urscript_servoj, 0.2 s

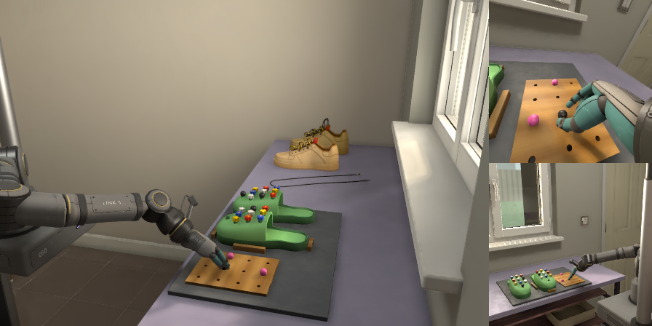R joints 52 88 77 105 -140 53 123, 612 61 40, 34 45 -82, 79 -61 0, 14, tips 13 20 105, 13 58 105, 5 36 62. Torso joints 559. Base. Camera 919 -798 617, -26 91 -33, 96 27 -1
servoj([0.9128, 1.5407, 1.3365, 1.8269, -2.4418, 0.9337, 2.1548])
rq_move(209)
set_thumb([0.013, 0.020, 0.105])
set_index([0.013, 0.058, 0.105])
set_middle([0.005, 0.036, 0.062])
set_torso([0.559])
set_base([0.000, 0.000, 0.0000])

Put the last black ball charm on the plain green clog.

servoj([0.8895, 1.5578, 1.3225, 1.8040, -2.4652, 0.9301, 2.1693])
rq_move(231)
set_thumb([0.013, 0.025, 0.105])
set_index([0.013, 0.053, 0.105])
set_base([0.000, 0.000, 0.0001])
